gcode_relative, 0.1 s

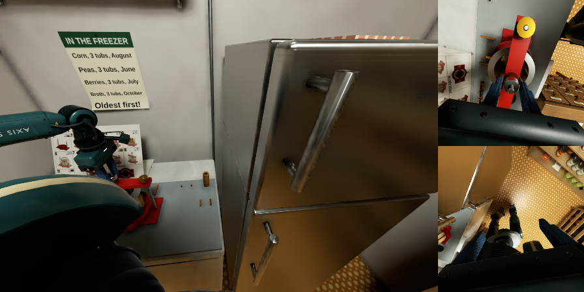R 282 -177 516, 0 1 -100, -9 -100 -1, 110. L 192 553 228, 0 1 -100, -77 -64 0, 36. Base. Head 34 34. Camera 103 50 586, 69 47 -55, 56 -83 0

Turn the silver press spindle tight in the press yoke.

T2 G91 G1 X0.0 Y0.0 Z0.0 A-0.1 B0.0 C12.2 S35.8
